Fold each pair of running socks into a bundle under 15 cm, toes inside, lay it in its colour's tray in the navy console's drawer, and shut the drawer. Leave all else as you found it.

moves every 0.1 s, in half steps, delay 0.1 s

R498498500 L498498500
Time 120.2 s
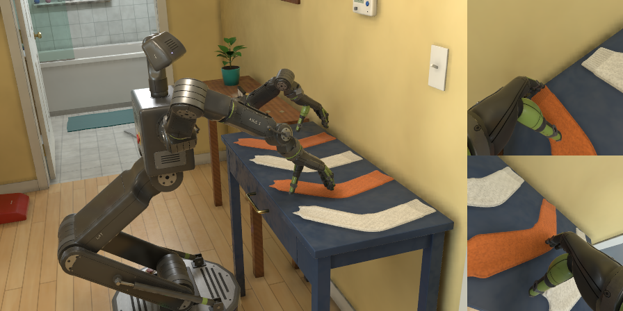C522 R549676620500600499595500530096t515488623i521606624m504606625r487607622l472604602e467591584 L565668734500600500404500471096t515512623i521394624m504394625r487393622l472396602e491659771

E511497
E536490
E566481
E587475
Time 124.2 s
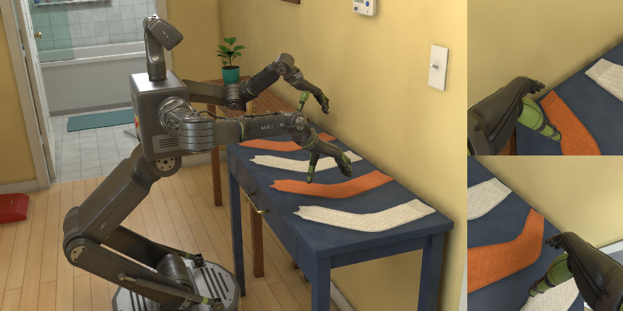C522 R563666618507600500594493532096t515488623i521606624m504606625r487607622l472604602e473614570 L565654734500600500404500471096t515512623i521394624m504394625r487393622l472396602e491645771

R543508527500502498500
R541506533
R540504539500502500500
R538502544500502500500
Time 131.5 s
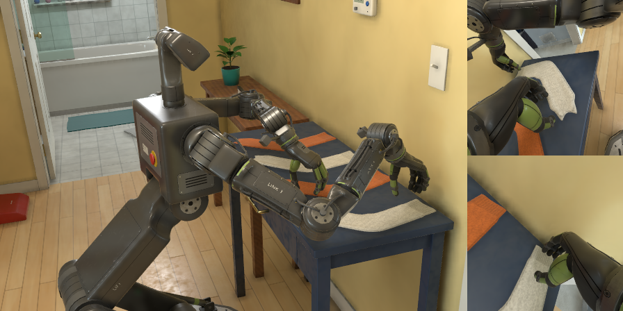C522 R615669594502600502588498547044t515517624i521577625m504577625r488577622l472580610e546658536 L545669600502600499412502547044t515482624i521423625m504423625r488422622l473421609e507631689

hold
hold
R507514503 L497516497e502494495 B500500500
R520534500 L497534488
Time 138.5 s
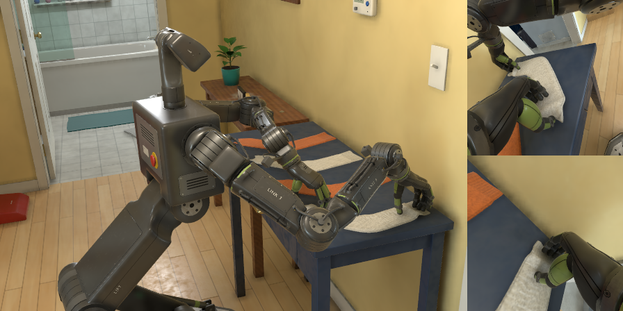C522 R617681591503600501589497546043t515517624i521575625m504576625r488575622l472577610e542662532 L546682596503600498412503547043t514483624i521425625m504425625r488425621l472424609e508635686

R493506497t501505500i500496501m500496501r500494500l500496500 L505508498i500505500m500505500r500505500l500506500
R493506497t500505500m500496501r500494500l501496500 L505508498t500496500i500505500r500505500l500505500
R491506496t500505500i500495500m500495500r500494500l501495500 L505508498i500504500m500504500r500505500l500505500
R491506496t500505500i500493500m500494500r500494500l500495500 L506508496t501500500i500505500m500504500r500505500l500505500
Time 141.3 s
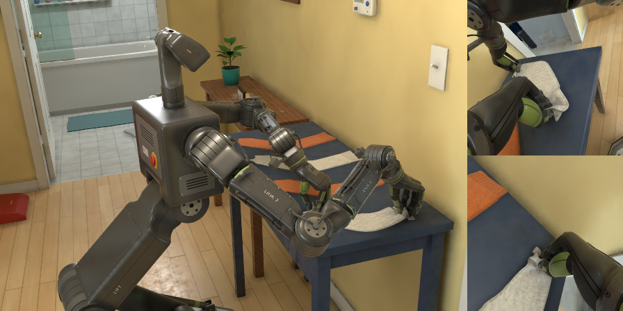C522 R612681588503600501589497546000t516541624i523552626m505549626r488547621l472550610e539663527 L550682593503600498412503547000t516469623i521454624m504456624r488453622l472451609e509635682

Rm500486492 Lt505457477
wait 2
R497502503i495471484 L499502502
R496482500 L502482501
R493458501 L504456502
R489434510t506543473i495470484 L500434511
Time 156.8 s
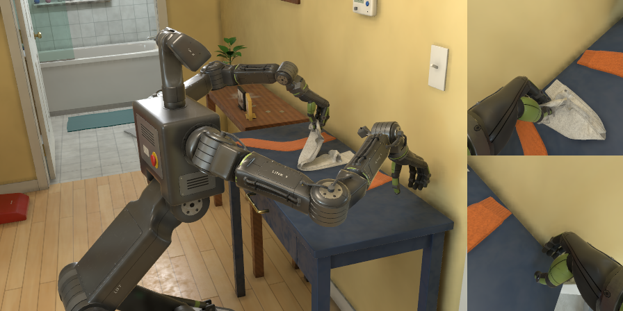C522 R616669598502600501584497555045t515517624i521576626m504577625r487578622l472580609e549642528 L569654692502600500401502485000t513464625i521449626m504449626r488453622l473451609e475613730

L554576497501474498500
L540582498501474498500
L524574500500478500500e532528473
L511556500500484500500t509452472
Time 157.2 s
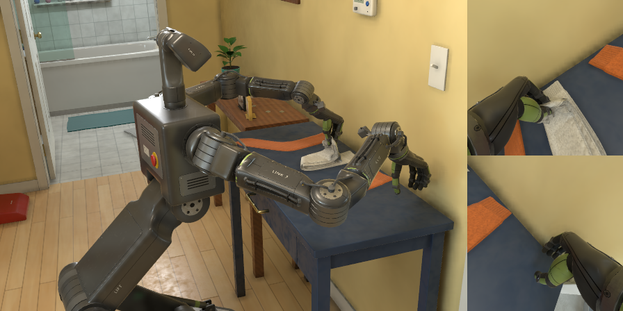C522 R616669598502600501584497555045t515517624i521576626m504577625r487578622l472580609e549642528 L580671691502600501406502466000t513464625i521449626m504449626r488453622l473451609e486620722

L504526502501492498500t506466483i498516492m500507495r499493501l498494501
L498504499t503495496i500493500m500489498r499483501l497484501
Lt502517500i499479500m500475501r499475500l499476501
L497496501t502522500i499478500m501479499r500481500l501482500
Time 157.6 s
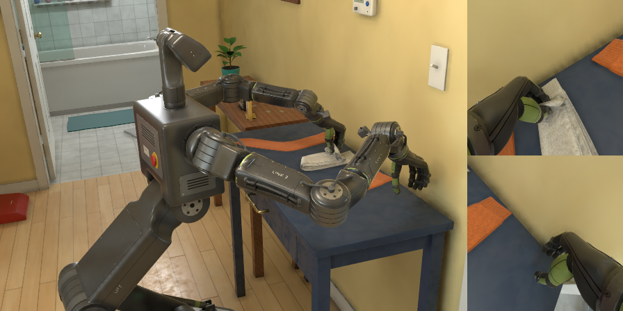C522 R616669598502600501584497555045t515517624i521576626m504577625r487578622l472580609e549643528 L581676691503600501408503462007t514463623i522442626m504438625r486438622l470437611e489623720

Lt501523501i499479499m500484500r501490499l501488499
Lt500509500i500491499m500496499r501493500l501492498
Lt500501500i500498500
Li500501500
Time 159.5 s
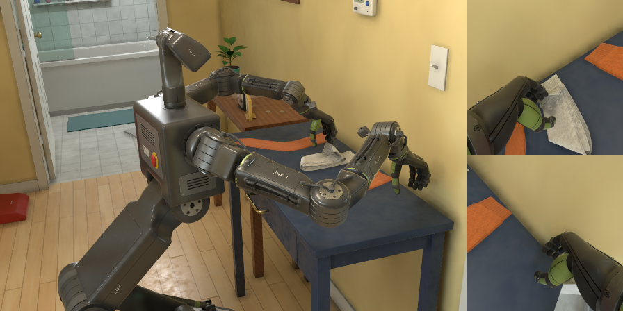C522 R616669598502600501584497555045t515517624i521576626m504577625r487578622l472580609e549643528 L566666686503600501407503463050t515486625i521421625m504421626r487420622l472419609e481618727

L423492481500506500500t500503500l501497500
L450496489m500498500
L482498496
hold
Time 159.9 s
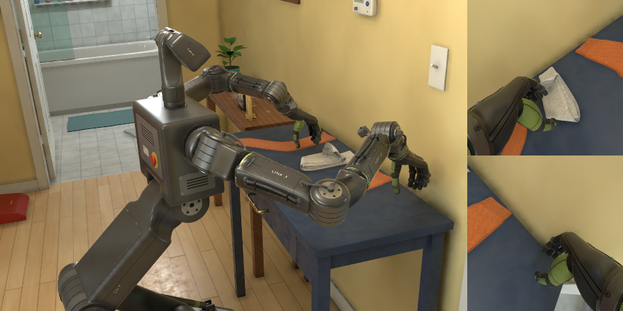C522 R615669598502600501584497555045t515517624i521576626m504577625r487578622l472580609e549642528 L555665684503600501406503466055t515488625i521418625m504418626r487418622l473416609e475616731

hold
hold
hold
L489534495
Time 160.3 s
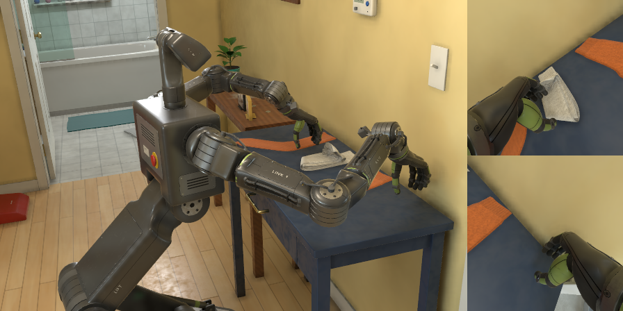C522 R616669598502600501584497555045t515517624i521576626m504577625r487578622l472580609e549643528 L556665684503600501406503466055t515488625i521418625m504418626r487417622l473415609e475616730

L483570490500498500500
L486576492
L493558495e505528498
L496534498e503512499
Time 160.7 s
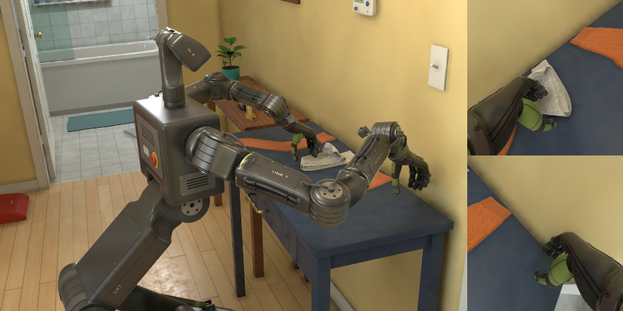C522 R616669598502600501584497555045t515517624i521576626m504577625r487578622l472580609e549643528 L554678682503600501406503465055t515488625i521418625m504418626r487417622l473415609e476623731

L497514501
hold
hold
L497502501499500502500t500495500i500505500m500505500r500505500l500506500
hold
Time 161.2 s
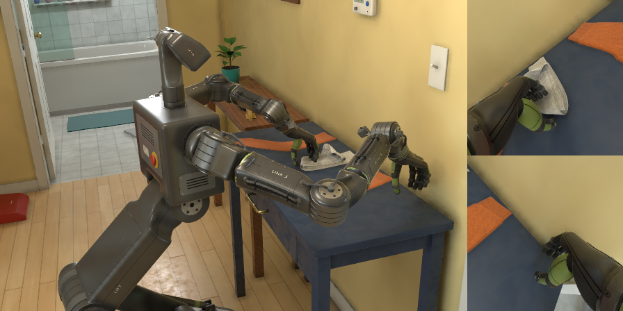C522 R615669598502600501584497555045t515517624i521576626m504577625r487578622l472580609e549642528 L553681682503600501406503465055t515488625i521418625m504418625r487417622l473415609e476624730

Lt500495500i500505500m500505500r500505500l500506500
Lt500496500i500505500m500505500r500506500l500506500
Lt500496500i500505500m500505500r500506500l500506500
Lt500496500i500505500m500505500r500506499l500506500
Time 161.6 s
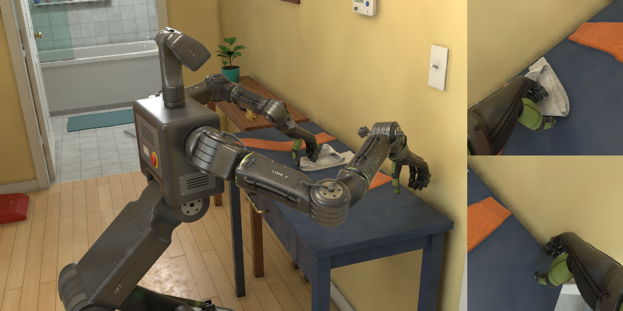C522 R616669598502600501584497555045t515517624i521576626m504577625r487578622l472580609e549642528 L554681682503600501406503465044t515483625i521423625m504423625r487424622l473424609e476624730

Lt500496500i500505500m500505500r500506499l500505500
Lt500495500i500505500m500505500r500506500l500505500
Lt500495500i500505500m500505500l500505500
Lt500495500i500505500m500505500r500505500l500504500
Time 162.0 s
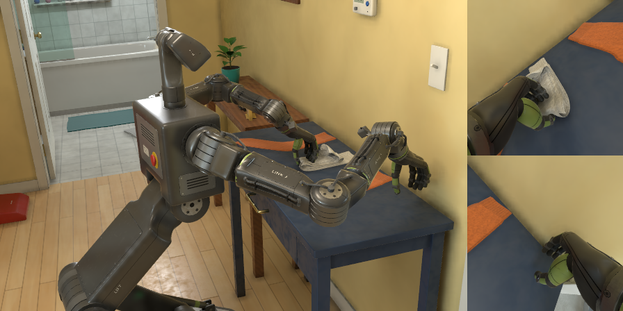C522 R616669598502600501584497555045t515517624i521576626m504577625r487578622l472580609e549642528 L554681682503600501406503465036t515479625i521428625m504428625r487431621l473430609e476624730

Lt500495500i500505500m500505500r500506500l500505500
Lt500494500i500505500m500505500l500504500
Lt500494500i500506500m500505500r500505500l500504500
Lt500494500i500506500m500505500r500506500l500504500
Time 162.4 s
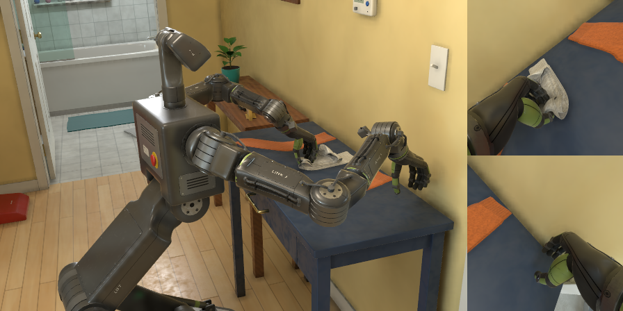C522 R616669598502600501584497555045t515517624i521576626m504577625r487578622l472580609e549642528 L554681682503600501406503465025t515473625i521433626m504433625r487437622l473436609e476624730

Lt500494500i500506500m500505500l500504500
Lt500494500i500507500m500505500r500506500l500504500
Lt500493499i500507499m500505500r500506500l500504500
Lt500492499i500508499m500506500r500506500l500504500
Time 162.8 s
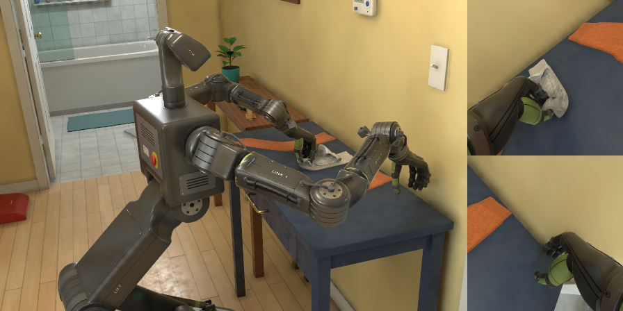C522 R616669598502600501584497555045t515517624i521576626m504577625r487578622l472580609e549642528 L554681682503600501406503465013t516467625i521439626m504439626r487444622l473441609e476624730

Lt499492499i500508499m500506500r500506500l500504500
Lm500506499r500506499l500504500
Lt500498499i500507499m500507499l500504500
Li500508499m500507499l500504500
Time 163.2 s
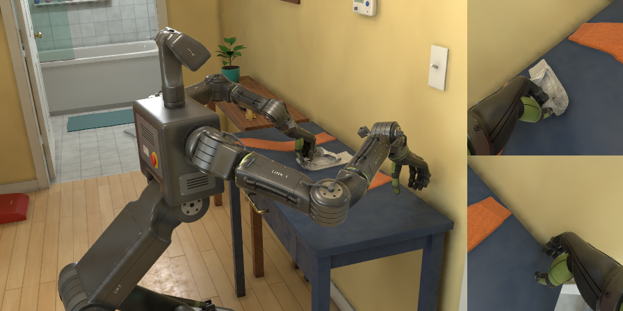C522 R616669598502600501584497555045t515517624i521576626m504577625r487578622l472580609e549642528 L554681682503600501406503465005t515464626i521444626m504443626r487450622l472445609e476624730

Li500503499l500505500
Lm500507499
Lt500488497i499507498m500503499
Lt502471489i498516494m501507496
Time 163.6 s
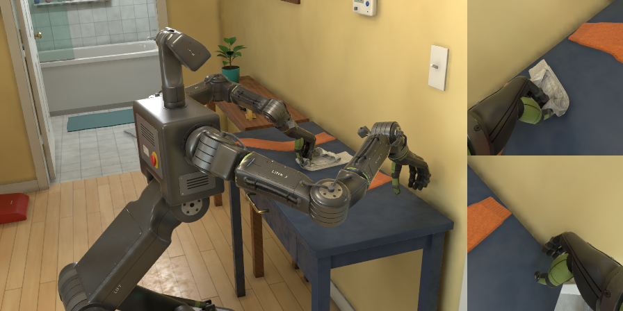C522 R616669598502600501584497555045t515517624i521576626m504577625r487578622l472580609e549642528 L554681682503600501406503465005t515467625i522446626m504448626r487453621l472451609e476624730

Lt505457477i497525488m501511492
Lt507453472i497528486m501514492
hold
L495500502
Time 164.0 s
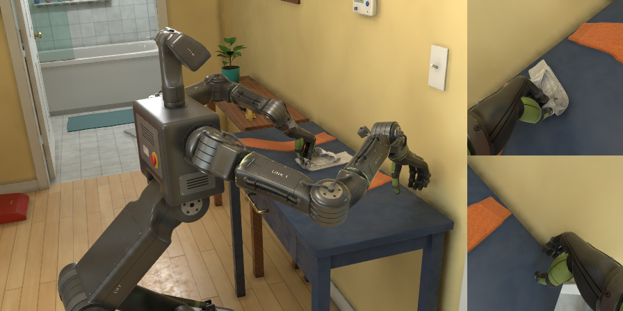C522 R616669598502600501584497555045t515517624i521576626m504577625r487578622l472580609e549642528 L554681682503600501406503465000t515463625i521447626m503449625r487453621l472452609e476624730

L497494501
L502478501m496513493
L507456503
L520434509
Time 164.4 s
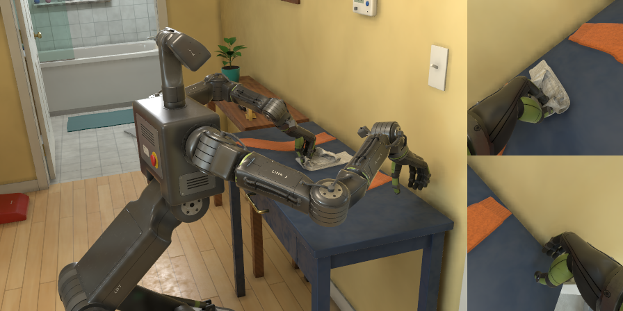C522 R616669599502600501584497555045t515517624i521576626m504577625r487578622l472580609e549642528 L554679682502600501406502465000t517463625i522447626m509449625r487453621l472452609e476623730

L533420515
L548422519
L559434524e522468479
L570452529e529476474
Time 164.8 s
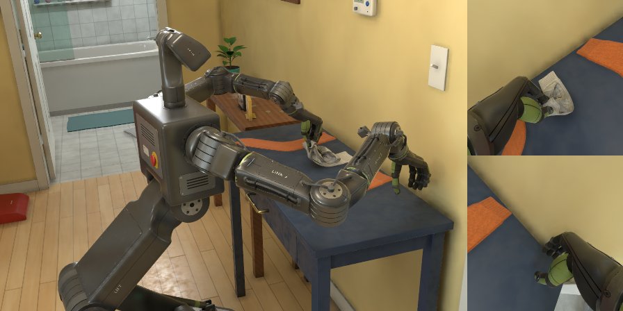C522 R616669598502600501584497555045t515517624i521576626m504577625r487578622l472580609e549642528 L561664685502600501406502465000t517463625i522447626m509449626r487453621l472452609e478617728

L578468532e536488468
L579496533
L576522531
L565548527
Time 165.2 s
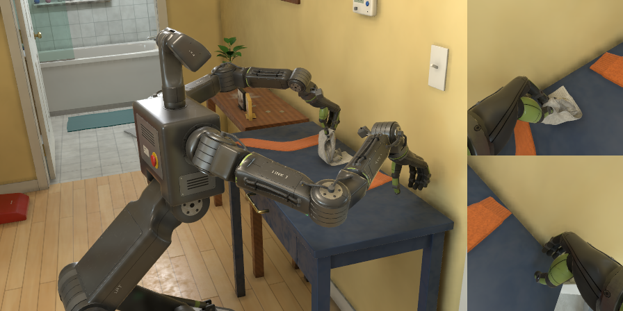C522 R616669598502600501584497555045t515517624i521576626m504577625r487578622l472580609e549643528 L580659692501600501406501465000t517463625i522447626m509449626r487453621l472452609e488615720

L552564521
L533566515502500496500
L514552508t505456474i497526487l500499500
L502528505t502469485i498516493m496506496r500493501l498493501
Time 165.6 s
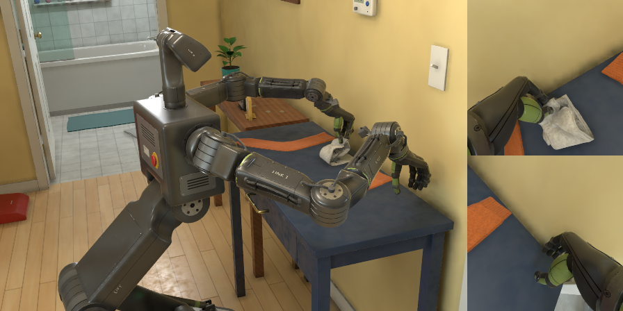C522 R616669598502600501584497555045t515517624i521576626m504577625r487578622l472580609e549643528 L590671696502600501406502465000t517463625i522447626m509448626r487453621l472452609e493623715

L499504502t499496497i500495499m496489500r499485501l498483502
Lt498517500i499478500m498482500r499477501l499476501
Lt498522500i499477499m498480499r500478500
Lt499523501i497480498m499483500r501486499l501490499
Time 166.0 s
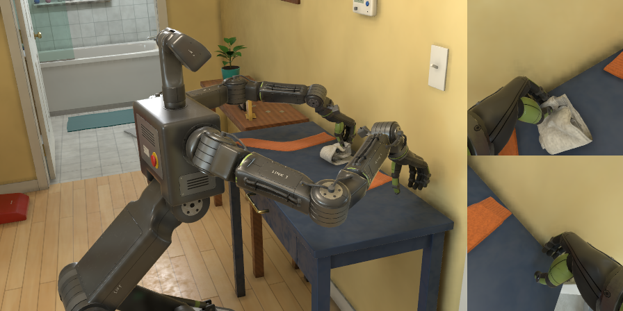C522 R616669598502600501584497555045t515517624i521576626m504577625r487578622l472580609e549643528 L590673696502600501406503465008t516463623i523441626m505439625r486439622l470436611e493623715

Lt500509500i499493499m499492500r501493499l502493499
Li499500500
Lt500498500
L496494500
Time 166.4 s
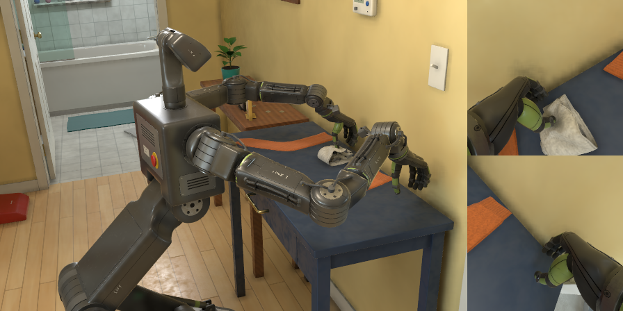C522 R616669598502600501584497555045t515517624i521576626m504577625r487578622l472580609e549643528 L591673696502600501406503465044t515483624i521423625m504424625r487425621l472423610e493623715

L486470496e496480505
L477446488e489468510
L468448468498506499500e488470512
L464468447498512499500
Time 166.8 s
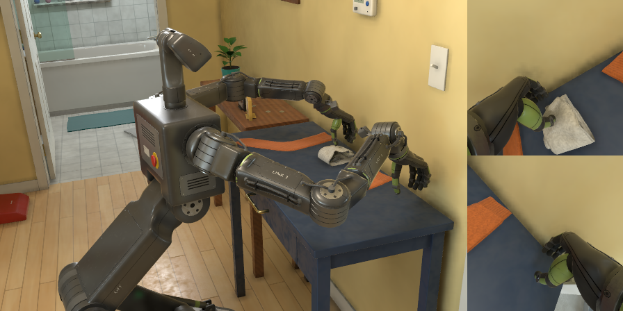C522 R616669598502600501584498555045t515517624i521576626m504577625r487578622l472580609e549643528 L588668695503600501406503465042t515482624i521425626m504424625r487424621l473422610e492620716

L463490427499516502500
L460498412499520502500r500499500
L459502405500522500500
L458504407500520500500
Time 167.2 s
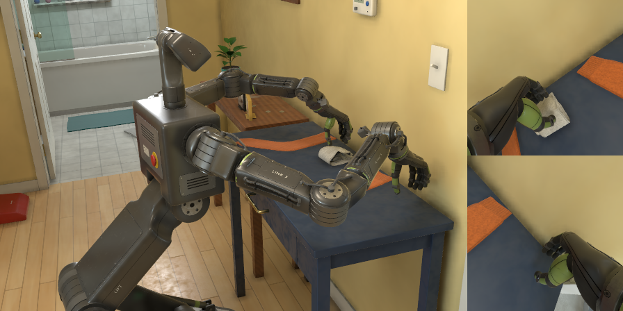C522 R616669598502600501584497555045t515517624i521576626m504577625r487578622l472580609e549642528 L581664680502600500403502476042t515482624i521425626m504424625r487424621l473422610e490617718

L458504407500520500500e514496484
L458504407500522500500t500501500i500499500l500499500e514494482
L459504405500522500500e519496476
L460506408499520502500e520498474
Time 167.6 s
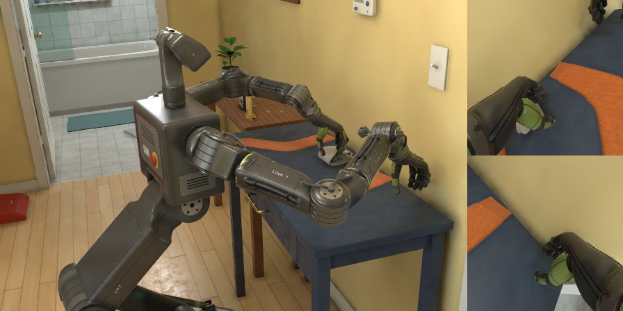C522 R616669598502600501584497555045t515517624i521576626m504577625r487578622l472580609e549643528 L571666657503600501400503494043t515482624i521424626m504424625r487423621l473422610e494617714

L460504408499520502500
L458504407500522500500m500499500
L458504407498522499500
L459504410497520501500
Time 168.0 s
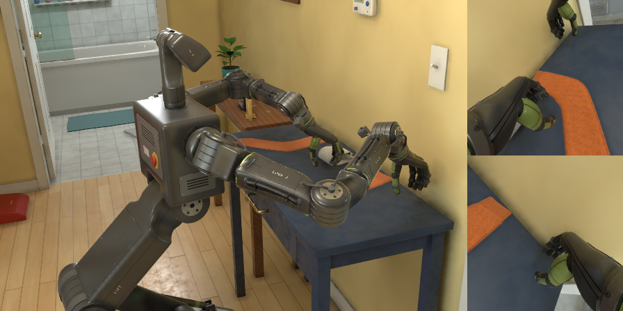C522 R616669598502600501584497555045t515517624i521576626m504577625r487578622l472580609e549643528 L562667637503600500400503510043t515482624i521424626m504424625r487423621l473421610e499617707

L460504408500520500500
L460504408500522500500r500499500e527498449
L458502407500522500500e525498448
L458502407500520500500e524500445
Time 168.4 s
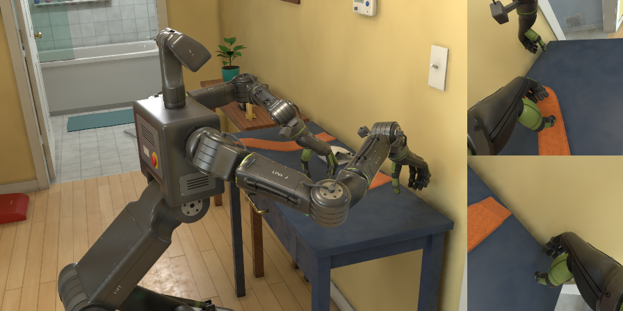C522 R616669598502600501584497555045t515517624i521576626m504577625r487578622l472580609e549643528 L554668617502600499403502525044t515482624i521424626m504423625r487423621l473421610e505617696

L458504407498520499500e524500436
L461504415498520499500e520504441
L475502447500512500500
L490498483500504500500
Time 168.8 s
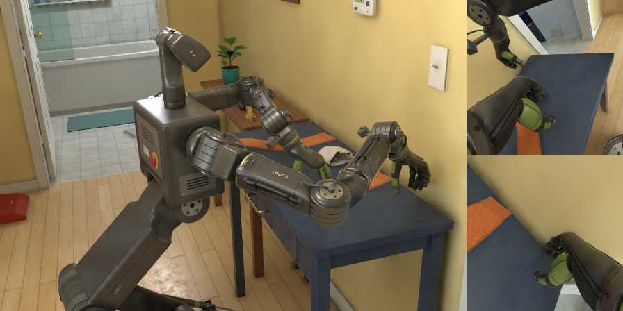C522 R616669598502600501584497555045t515517624i521576626m504577625r487578622l472580609e549643528 L546669599502600499407503537044t515482624i521424626m504423625r487423621l473421610e508617686

hold
L498498504
hold
hold
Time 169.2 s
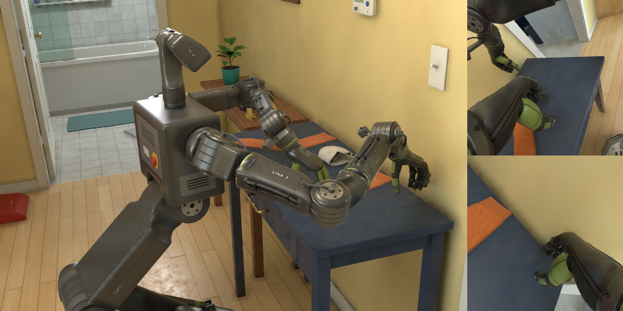C522 R616669599502600501584497555045t515517624i521576626m504577625r487578622l472580609e549643528 L545669597502600499408503539044t515482624i521424626m504423625r487423621l473421610e509618685

B501503500
B502513500
B504527499
B507541499
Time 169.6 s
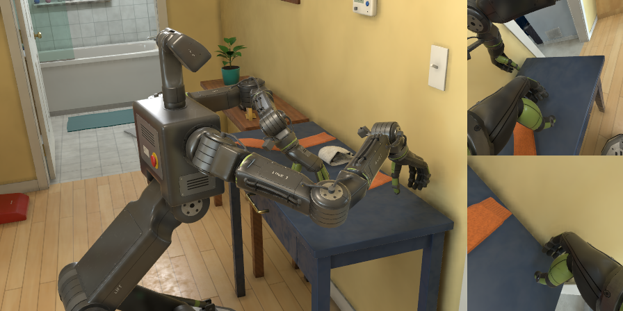C522 R615669600502600502584497554045t515517624i521576626m504577625r487578622l472580609e547643533 L545670599502600499408502539044t515482624i521424626m504423625r487423621l473421610e507618690

B509551499
B510558499
B510560499
B510558499
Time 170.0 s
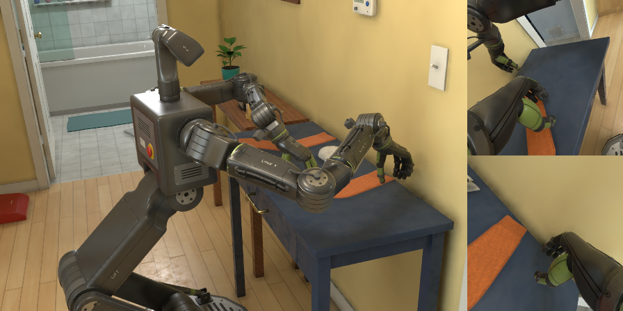C522 R609669621502600501584497554045t515517624i521576626m504577625r487578622l472580609e542643550 L538669619502600499408503539044t515482624i521424626m504423625r487423621l473421610e502618707

B509552499
B507542499
B505530500
B503516500
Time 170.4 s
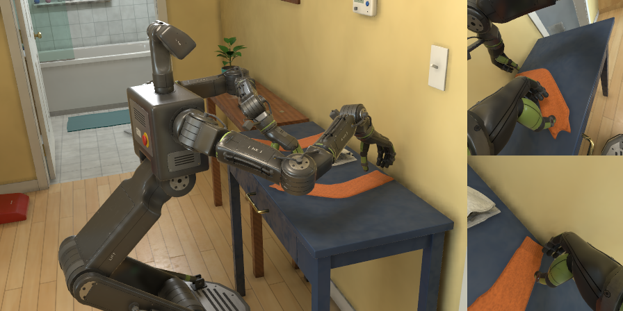C522 R602669642502600501584498554045t515517624i521576626m504577625r487578622l472580609e535643571 L532669641502600498408503540044t515482624i521424626m504423625r487423621l473421610e496618728

hold
hold
hold
hold
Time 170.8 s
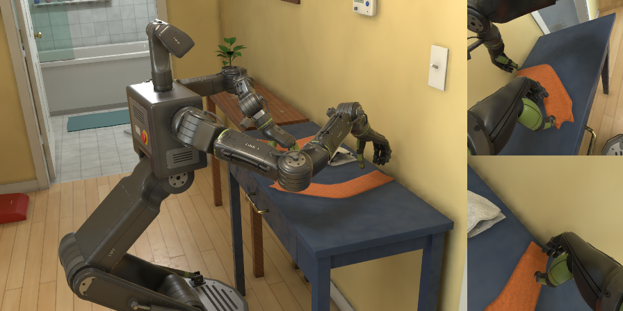C522 R601669645502600501584497554045t515517624i521576626m504577625r487578622l472580609e534643575 L531670644502600499408502540044t515482624i521424626m504423625r487423621l473421610e495618732

hold
hold
hold
hold
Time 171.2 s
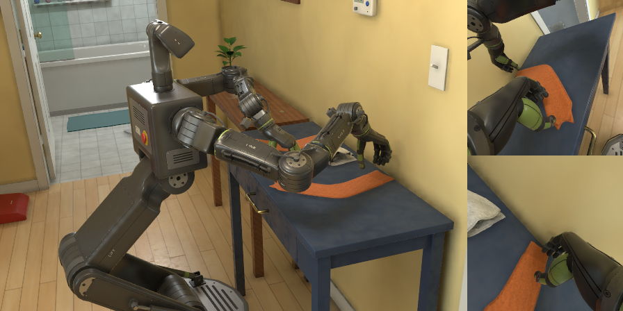C522 R601669645502600501584497554045t515517624i521576626m504577625r487578622l472580609e534643575 L531670645502600499408503540044t515482624i521424626m504423625r487423621l473421610e494618732

hold
hold
R508514508 L497516503
R515532515 L497534503
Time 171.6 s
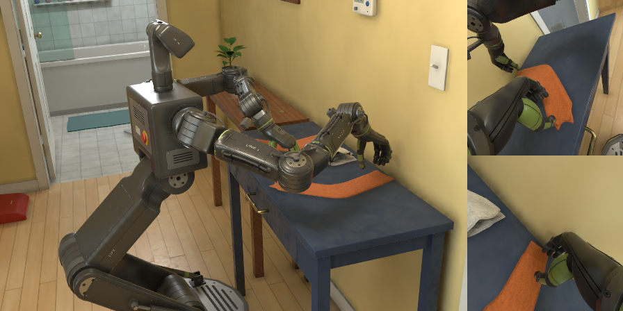C522 R601669645502600501584497554045t515517624i521576626m504577625r487578622l472580609e534643575 L531670644502600499408503540044t515482624i521424626m504423625r487423621l473421610e494618732

R521542518 L497542503e503542499
R520538515 L497540501e501556498
R511536509 L497538501e499562497
R500532504 L497534501e497556497
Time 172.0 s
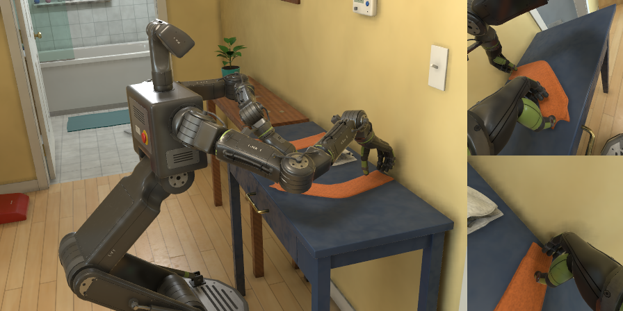C522 R606678648502600501584498554045t515517624i521576626m504577625r487578622l472580609e535647580 L530679645502600499408502540044t515482624i521424626m504423625r487423621l473421610e494629732

R498518499 L497520501e497536497
R496508498t500505500i500494500m500495500r500495500l500495500 L497510501t500495500i500506500m500505500r500505500l500503500
R496504498 L497506501
R494504498i500494500m500495500r500495500l500495500 L502506501m500505500r500505500l500503500
